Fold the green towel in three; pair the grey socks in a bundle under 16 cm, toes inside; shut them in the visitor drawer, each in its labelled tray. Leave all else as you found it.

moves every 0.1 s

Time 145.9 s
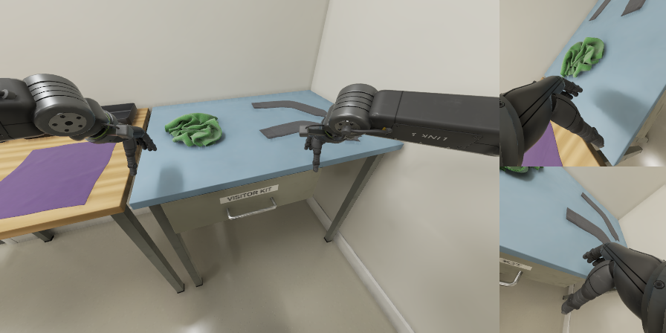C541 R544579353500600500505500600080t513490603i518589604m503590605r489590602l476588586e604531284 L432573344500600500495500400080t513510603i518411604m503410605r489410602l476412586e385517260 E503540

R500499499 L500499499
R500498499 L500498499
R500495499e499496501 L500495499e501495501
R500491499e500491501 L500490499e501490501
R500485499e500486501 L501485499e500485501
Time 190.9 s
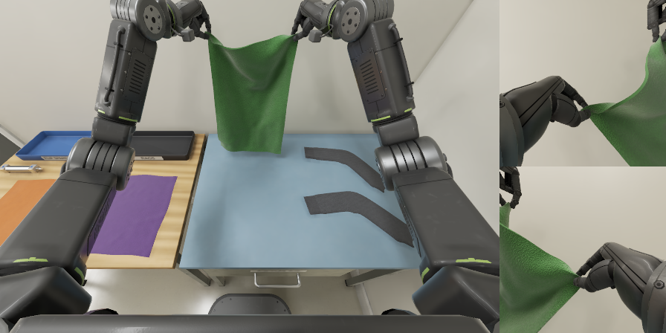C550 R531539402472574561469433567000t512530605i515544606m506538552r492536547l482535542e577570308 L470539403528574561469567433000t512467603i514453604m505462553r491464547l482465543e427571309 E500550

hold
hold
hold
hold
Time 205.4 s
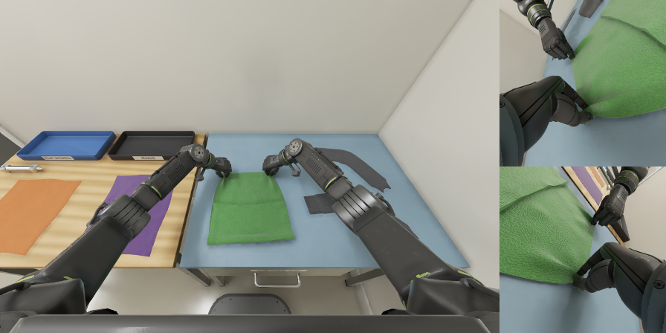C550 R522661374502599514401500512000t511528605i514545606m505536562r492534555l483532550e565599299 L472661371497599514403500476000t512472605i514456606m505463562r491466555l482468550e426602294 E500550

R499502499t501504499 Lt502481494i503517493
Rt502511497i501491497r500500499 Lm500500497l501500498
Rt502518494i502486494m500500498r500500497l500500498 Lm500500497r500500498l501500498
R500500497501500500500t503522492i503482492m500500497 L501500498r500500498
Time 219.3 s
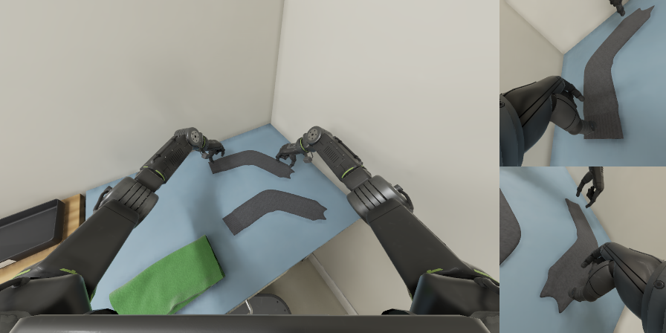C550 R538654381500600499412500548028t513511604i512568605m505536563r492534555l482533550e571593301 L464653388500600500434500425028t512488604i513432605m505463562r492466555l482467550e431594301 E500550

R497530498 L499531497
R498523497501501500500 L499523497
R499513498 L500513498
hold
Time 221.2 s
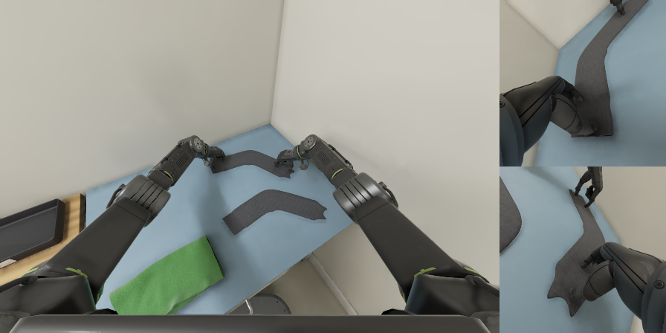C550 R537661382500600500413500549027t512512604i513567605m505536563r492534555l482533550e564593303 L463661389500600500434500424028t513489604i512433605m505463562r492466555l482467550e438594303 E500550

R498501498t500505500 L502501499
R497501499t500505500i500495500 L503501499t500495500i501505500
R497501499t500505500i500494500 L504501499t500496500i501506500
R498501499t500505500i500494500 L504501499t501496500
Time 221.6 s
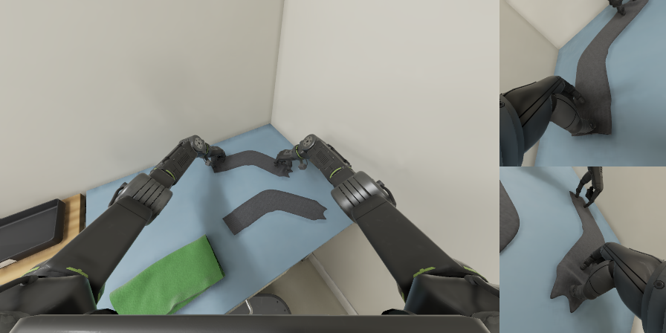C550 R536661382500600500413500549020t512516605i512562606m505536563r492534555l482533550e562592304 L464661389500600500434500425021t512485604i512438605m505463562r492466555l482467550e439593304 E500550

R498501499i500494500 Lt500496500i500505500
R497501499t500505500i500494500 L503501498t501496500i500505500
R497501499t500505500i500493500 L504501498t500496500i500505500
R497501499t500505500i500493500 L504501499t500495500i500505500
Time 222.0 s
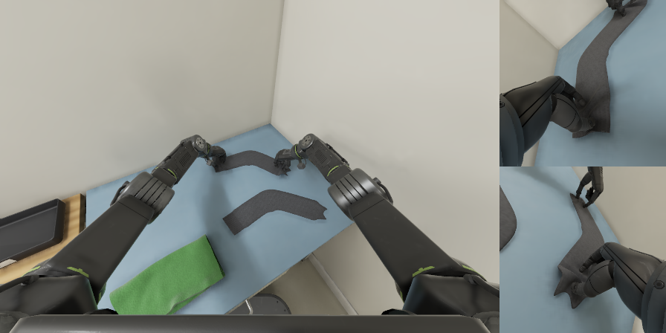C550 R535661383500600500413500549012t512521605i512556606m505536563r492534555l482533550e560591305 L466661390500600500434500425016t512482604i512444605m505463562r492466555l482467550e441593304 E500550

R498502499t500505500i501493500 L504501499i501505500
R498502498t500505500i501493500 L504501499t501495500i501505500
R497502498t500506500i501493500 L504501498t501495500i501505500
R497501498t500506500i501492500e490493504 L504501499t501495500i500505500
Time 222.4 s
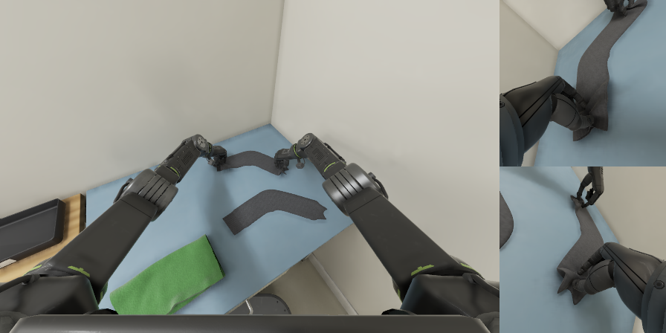C550 R534661384500600500413500549003t512527605i513549606m505536563r492534555l482533550e557588307 L467661390500600500434500424008t512477605i513450605m505463562r492466555l482467550e443591305 E500550

Rt500506500i501492499e488492504 L504501499t501495500i500505500
R499501497t500506500i501493499 Lt501495500i501505500
Rt500507499i501493498 L503501498t501494500i501505500
Rt500507499 Lt501494500i501505500
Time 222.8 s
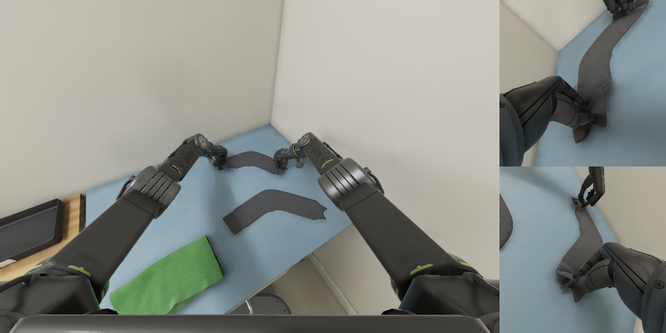C550 R534661384500600500413500549000t512530605i514543606m505536563r492534555l482533550e553586308 L468661391500600500434500425001t512473605i514455606m505463562r492466555l482467550e445590306 E500550

Rt501507498 Lt500494500i500505499
Rt502513496i502489496m500500498r500500498l500500499 Lt500493500i500505499
Rt502518493i503483493m500500497l500500498 Li501505498
Rt502519493r500500497 L500502497t501491497i501507497l500500499
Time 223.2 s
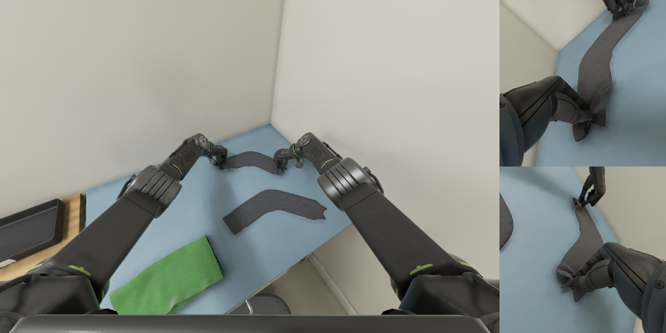C550 R534661384500600500413500549000t512531605i514542605m505537560r492534554l482533549e553585308 L468661391500600500434500424000t512471606i514458605m505463562r492466555l482467550e445590306 E500550

Rm500500497l501500498 Lt502485495i502513495m500500497r500500498l500500498
Ri503483493m500500497r500500498l501500498 Lt503481492i503517492
Rr500500498 Lr500500498l501500498
Rm500500497r500500498l500500498 Lm500500497r500500498l501499498
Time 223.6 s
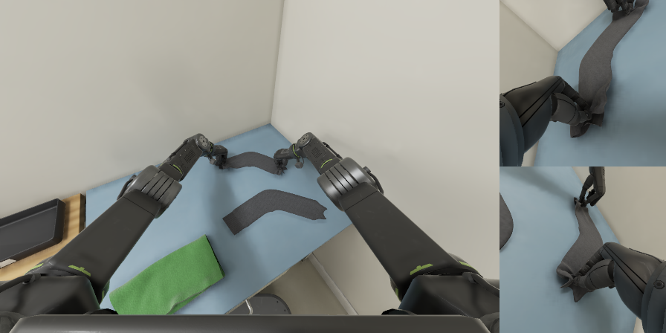C550 R534661384500600500413500549000t512531605i514542605m505537557r492534552l483533547e553585308 L468661391500600500434500425000t511470605i516459605m505463559r492466553l482467548e445590306 E500550

Ri503483492r500500498l500500498 Lr500500498
Rm500500497r500500498 Lm500500497r500500498l500500498
Rt502520493r500500498l500500498 Lm500500497r500500498l500500498
Rm500501498r500501498 Lr500500498
R500496500l500501499e516511492 L499496498m500500498r499500498l500500498
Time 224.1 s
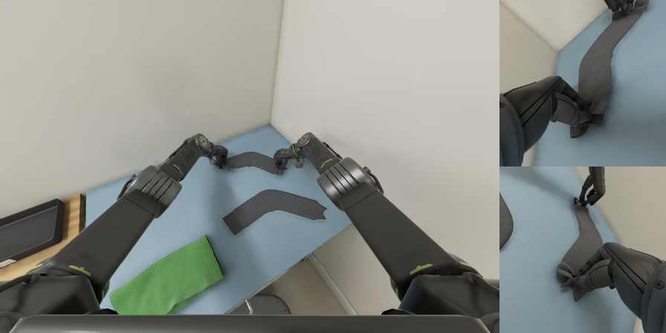C550 R534661384500600500413500549000t513532605i515543606m505537554r492534549l482533544e553585308 L468661391500600500434500425000t510470605i515459605m505463555r492466550l482467545e445590306 E500550

R500487499m500501499l500501499e532520487 L499487498m500500498r499500498
R499477497r499501499e539520485 L500477498m500499498l500499498
R499467495l500501499e533512488 L500467496r500499498
R500464496501500501500e523503493 L501465495500499500500
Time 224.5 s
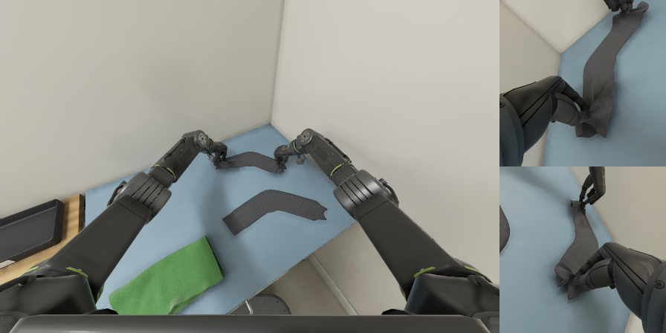C550 R534656383501600500413501549000t513532605i515543606m505538553r492535548l482534543e565592302 L468656390500600500434500424000t510470605i515459605m505462553r491466548l482466544e437593302 E500550

R500467497r500501499e515497498 L500468496r500499499l500499499
R500477498 L500477498r500499499
R500487499 L500487499
R500495499 Lr500499500
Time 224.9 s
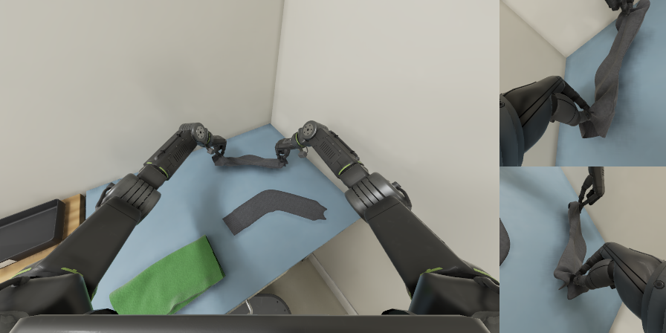C550 R534646383500600501413500549000t513532605i515543606m505538553r491536547l482535543e570592302 L468646390500600500435500424000t510470605i515459605m505462553r492464547l482465542e432593302 E500550

L500498498
hold
hold
hold
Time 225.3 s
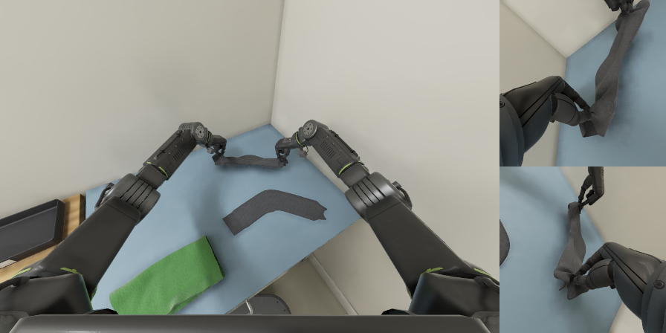C550 R533646383500600500413500549000t513532605i515543606m505538553r491536547l482535543e570591302 L468646390500600500435500424000t510470605i515459605m505462553r492464547l482465542e432593302 E500550

R500499498
R500498497 L500498497
R504488492500499500500 L504488490500499500500
R508477485500498500500 L508477479500498500500
R513469476500496500500 L513469467500496500500
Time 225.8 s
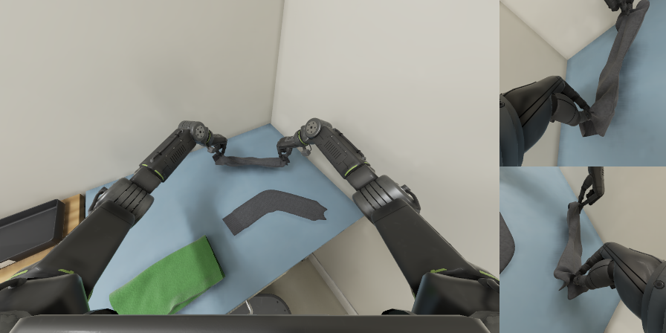C550 R535641380500600500412500547000t513532605i515543606m505538553r491536547l482535543e574592300 L470641385500600500436500423000t510470605i515459605m505462553r492464547l482465542e428594300 E500550

R516468469500495500500 L516468457500494500500e468509482
R519475465500494500500 L519476451500493499500
R520486464499493500500 L520486448499493499500
R520498464499493501500 L520498448499494499500
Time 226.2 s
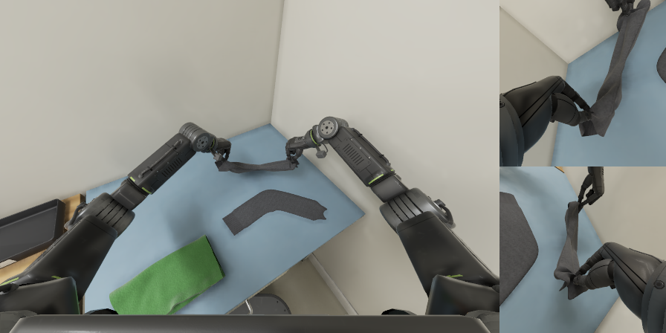C550 R542633369500600501409500541000t513532605i515543606m505538553r491536547l482535543e588593293 L476634369500600501443501418000t510470605i515459605m505462553r492464547l482465542e417599293 E500550

R519505464499493501500 L520505449499494500500
R519509465499493500500 L520509450499493500500
R519510465499493500500 L520510450499493500500
R519512465499493500500 L519512451499494499500
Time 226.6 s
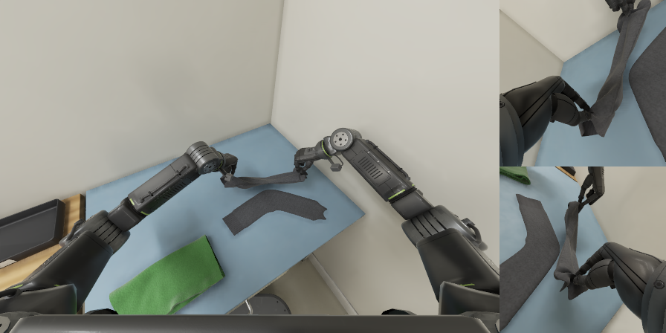C550 R547636358500600501406500534000t513532605i515543606m505538553r491536547l482535543e597596284 L483636354500600500449500414000t510470605i515459605m505462553r492464547l482465542e414605285 E500550

R518513465499494500500 L518513452499495500500
R516517465499495500500 L516516454500495500500
R514520465500496500500 L515520457500496500500
R511525467 L512525461
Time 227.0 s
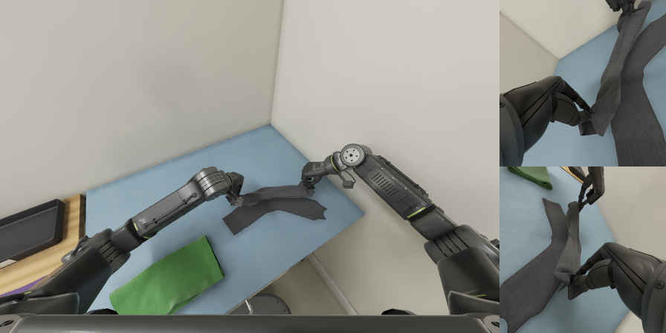C550 R554643345500600501404500528000t513532605i515543606m505538553r491536547l482535543e605597274 L489643336500600501455500411000t510470605i515459605m505462553r492464547l482465542e415612277 E500550

R508528469 L509529466
R506531473e508504481 L506531472
R505532478499500500500e505504485 L504532477499500500500
R503530482 L503531482
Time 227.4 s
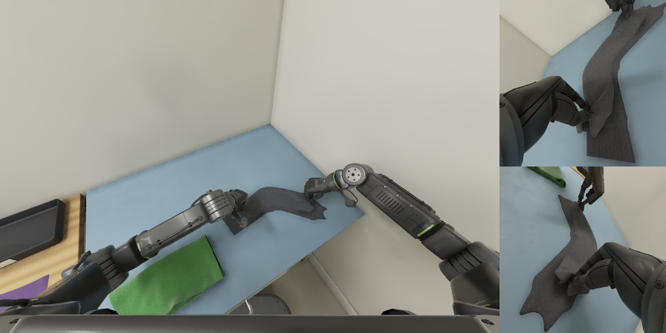C550 R556653337500600501404500527000t513532605i515543606m505538553r491536547l482535543e608598266 L491653327500600500456500410000t510470605i515459605m505462553r492464547l482465542e415617270 E500550

R502527485 L503528485
R501518490 L502518490
R501509494 L500509494
hold
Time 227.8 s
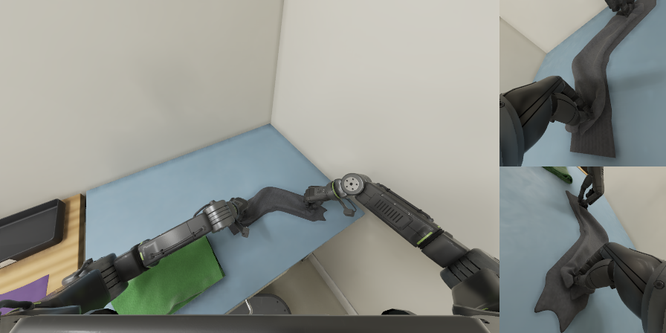C550 R557660333500600500404500527000t513532605i515543606m505538553r491536547l482535543e608600263 L492660324500600500456500410000t510470605i515459605m505462553r492464547l482465542e416619266 E500550

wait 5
L499499500
hold
hold
hold
hold
R500499499t501516494i502485493 L498500499t504484494i502513494l500500501
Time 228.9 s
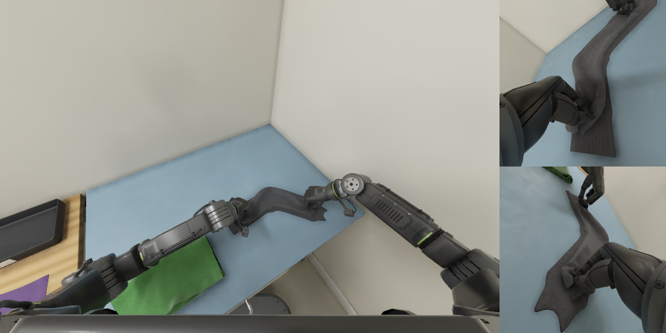C550 R557660333500600500404500527000t513532605i515543606m505538553r491536547l482535543e609600263 L492660324500600499456499410000t510470605i515459605m505462553r492464547l482465542e416619266 E500550

R501499499t501502498i500499499m500499503r500498502l500500502 L497500498t503496498i499499499m500501504r500500502l501501503
R503500499t500484500i498518501m500500506r500499504l501498506 L497500497t503511500i498482501m500501507r500503504l501502506
R503500498t500477500i498526500m500499508r500498508l500498505 L497500497t503518500i498475501m500500507r500502507l500501504
R503500498t500476499i498526499m500499506l500499503 L497500497t502519500i499474500m500500503
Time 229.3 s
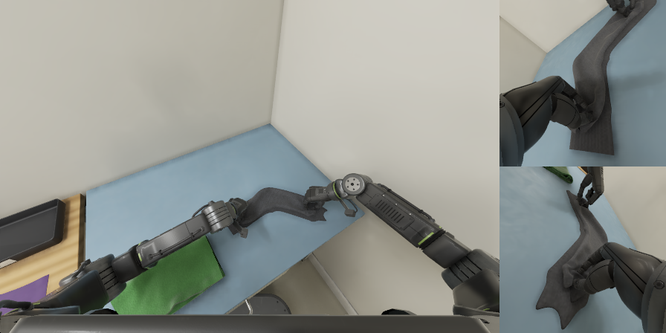C550 R558660333500600500404500527012t513522605i513556606m505537558r492534551l482533547e609600262 L491660323500600500456500410010t512477605i513446606m506463559r492466551l482467547e415619265 E500550

R503499498t500487499i499518498l500500501 L496499497t501511500i500483499m500500502r500500504l500500501
R503499498i500510498m500500502l500500501 L496499497t500504500i500490499m500501503l500500501
R503499498i500501500r500500501l501499502 L496499498i500498500
R502499498i500497501l500500501 L497500498i500503500r500500501l500500501
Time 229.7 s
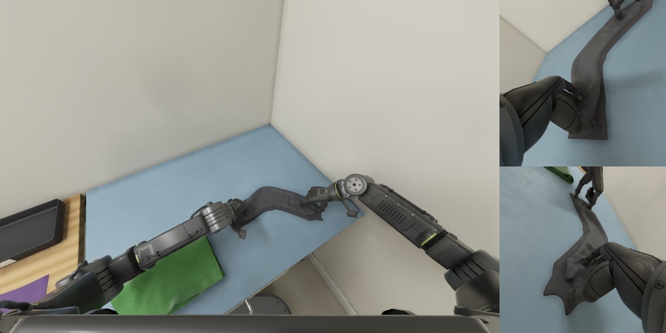C550 R559660332500600500404500527034t513509604i513574604m505536562r492534555l482533549e610599262 L490660322500600499456499410029t513488605i513429605m506464562r492466555l482467548e414619265 E500550

R502499498l501500501 L497500497
R502499498l500500501 L497500497i500503500
R503499498 L496499497l501500501
R503500498 L496499497
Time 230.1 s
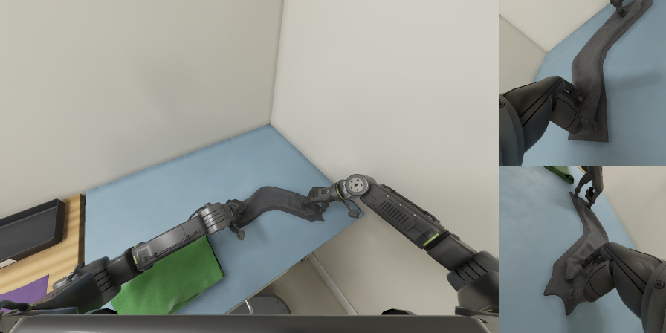C550 R560660332500600500404500527032t513509604i512570606m505536562r492534556l482533550e610599261 L489660322500600500456500410028t513488605i513433605m505464563r492466556l482467549e413618264 E500550

R503500499 Le495497501
R503499499 L497500497
R503499498 L497500498
L497500498
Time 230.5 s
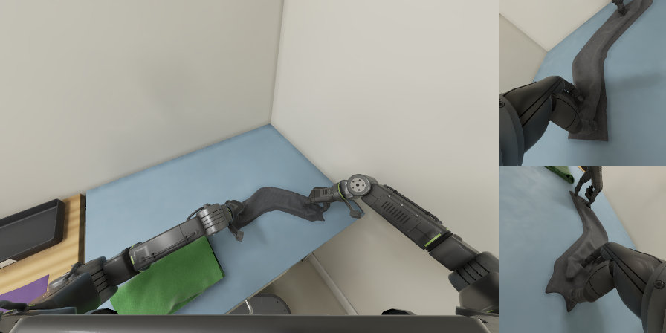C550 R561660332500600500404500527032t513509604i512570606m505536562r492534556l482532550e610599261 L488660321500600500456500410027t513488605i513433605m505464563r492466556l482467550e411618264 E500550

hold
hold
hold
L499485499
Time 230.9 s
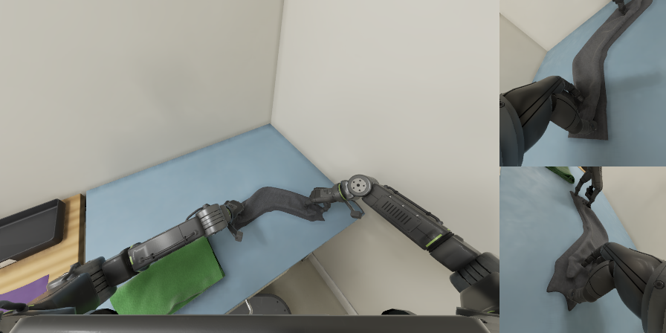C550 R562660331500600500404500527032t513509604i512570606m505536562r492534556l482532550e611599261 L488660321500600500456499410027t513488605i513433605m505464563r492466556l482467550e411617264 E500550

L497471500501500500500
L486462503502500499500
L472463507502500499500
L457471511503499499500
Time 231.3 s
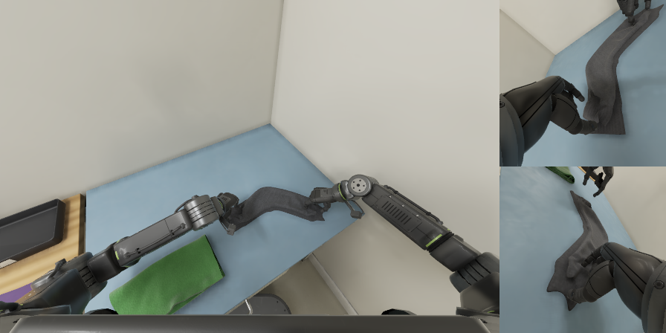C550 R562660331500600500404500527032t513509604i512570606m505536562r492534556l482532550e610599261 L482648323501600502456502410027t513488605i513433605m505464563r492466556l482467550e406614265 E500550

L449480513503499498500
L445486514504499498500
L444488515504500498500
L444488515504500498500
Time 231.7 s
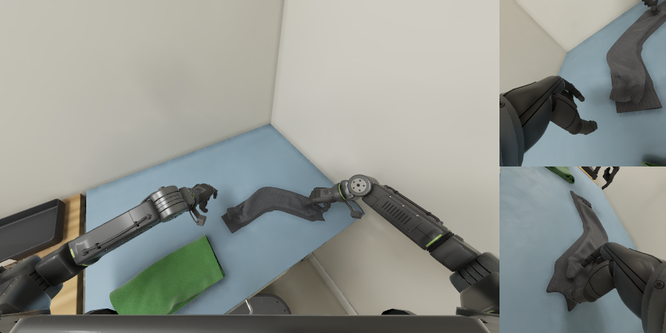C550 R562660331500600500404500527032t513509604i512570606m505536562r492534556l482532550e611599261 L463643328503600506456507410027t513488605i513433605m505464563r492466556l482467550e392603261 E500550

L444488515504499498500
L444488515504499498500
L444488515504499498500
L444488515504499498500
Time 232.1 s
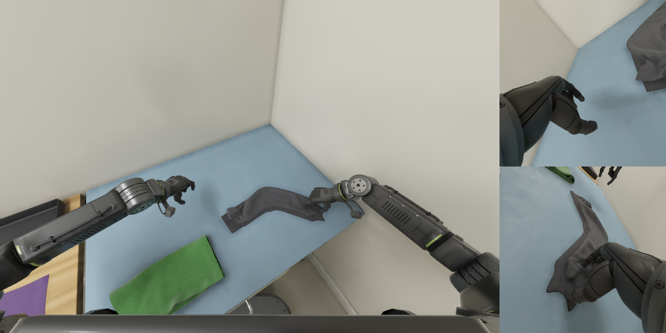C550 R562660331500600500404500527032t513509604i512570606m505536562r492534556l482532550e611599261 L443638334506599511457512410027t513488605i513433605m505464563r492466556l482467550e381589255 E500550

L446488515504499499500
L453490513504500499500
L462492510503500499500
L477495506
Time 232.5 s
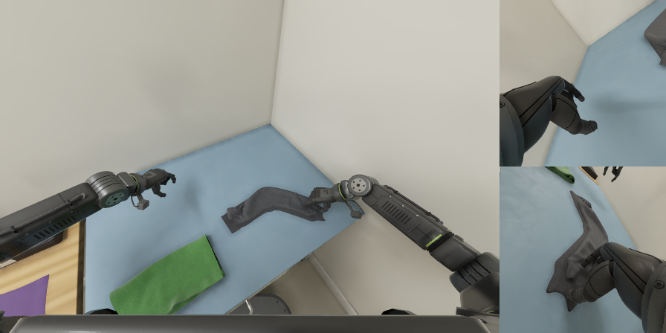C550 R562660331500600500404500527032t513509604i512570606m505536562r492534556l482532550e611599261 L429635339507599515458517411027t513488605i513433605m505464563r492466556l482467550e375578251 E500550

L489497502
hold
hold
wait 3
L501500498
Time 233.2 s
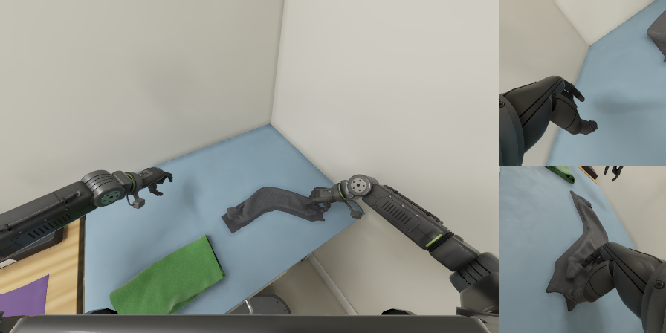C550 R562660331500600500404500527032t513509604i512570606m505536562r492534556l482532550e611599261 L426635340507599515458517411027t513488605i513433605m505464563r492466556l482467550e374576251 E500550

hold
hold
L501499499
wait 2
R499502501500501500500
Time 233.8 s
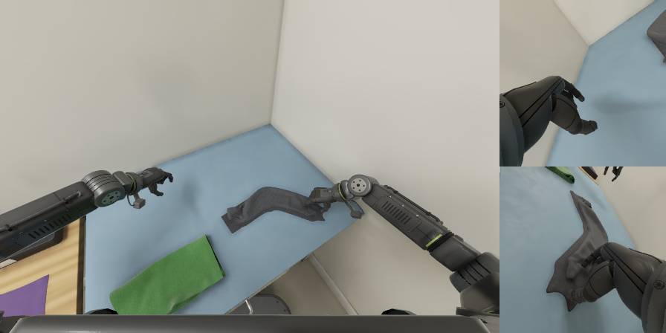C550 R562660331500600500404500527032t513509604i512570606m505536562r492534556l482532550e611599261 L426635339507599515458517411027t513488605i513433605m505464563r492466556l482467550e374576251 E500550

R498504502500503500500
hold
R499502500
hold
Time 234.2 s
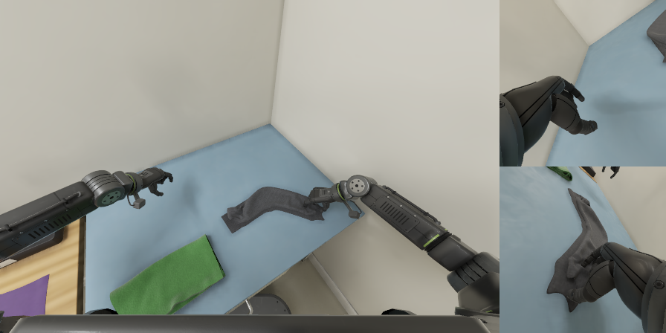C550 R561661332500600500405500530032t513509604i513569605m505536562r492534556l482532550e610599261 L426635340507599515458517411027t513488605i513433605m505464563r492466556l482467550e375576251 E500550

hold
R499501500t500503500i500497500
R498501500t500505500i500495500
R497501501t500505500i500495500
R497501500t500505500i500495500
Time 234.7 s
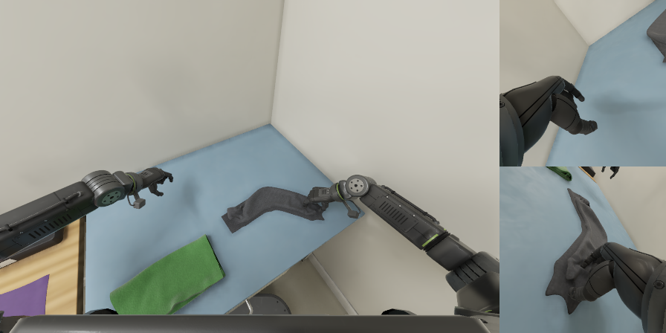C550 R561661333500600500405500530027t513512604i513566605m505536562r492534556l482532550e610600262 L426635340507599515458517411027t513488605i513433605m505464563r492466556l482467550e375576251 E500550

R497502500t500504500i500495500
R497502500t500504500i500495500
R497501500t500504500i500495500
R497501500t500504500i500495500
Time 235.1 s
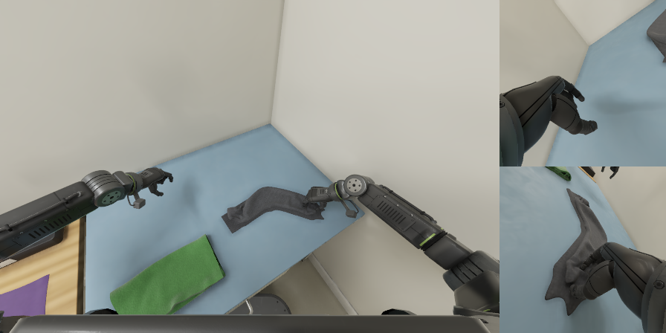C550 R559661333500600500405499530019t513517604i513561605m505536562r492534556l482532550e610600262 L426635340507599515458517411027t513488605i513433605m505464563r492466556l482467550e375576251 E500550

R497502500t500504500i500495500
R497502500t500504500i500495500
R497502500t500504500i500495500
R497501500t500504500i500495500
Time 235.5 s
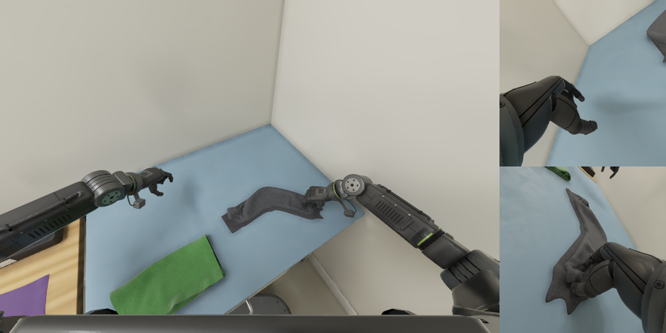C550 R558661333500600500405500530013t513520604i513556605m505536562r492534556l482532550e609600263 L426635340507599515458517411027t513488605i513433605m505464563r492466556l482467550e375576251 E500550

R497502500t500504500i501495500
R497502500t500504500i501495500
R497502500t500504500i501495500
R497502500t499504500i500495500
